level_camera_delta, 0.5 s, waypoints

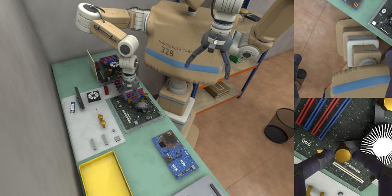R -70 653 636, -1 100 0, 90 1 -43, 28, tips 0 -23 146, 0 22 146. L 232 367 518, 0 100 0, -89 0 45, 126, tips 0 75 146, 0 -74 147. Base. Camera 719, 2 71 71, 100 -3 0

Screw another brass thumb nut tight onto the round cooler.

R500500500501362499505t500499500i500503501 L500500500 B500500500
